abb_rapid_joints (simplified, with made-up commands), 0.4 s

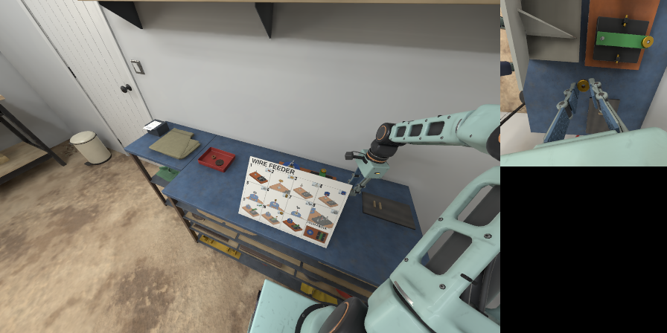R joints 30 42 31 91 -24 54 -99, 565 -81 963, 0 1 -100, 95 31 0, 26. Torso joints 405. Base. Camera -5 165 1543, 65 26 -71, 37 -93 0
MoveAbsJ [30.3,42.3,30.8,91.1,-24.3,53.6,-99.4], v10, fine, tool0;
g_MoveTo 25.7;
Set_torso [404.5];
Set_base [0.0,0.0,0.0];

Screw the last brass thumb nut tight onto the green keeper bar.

MoveAbsJ [25.5,49.1,40.2,82.2,-32.6,62.0,-131.5], v300, fine, tool0;
g_MoveTo 1.2;
Set_base [0.0,0.2,0.0];
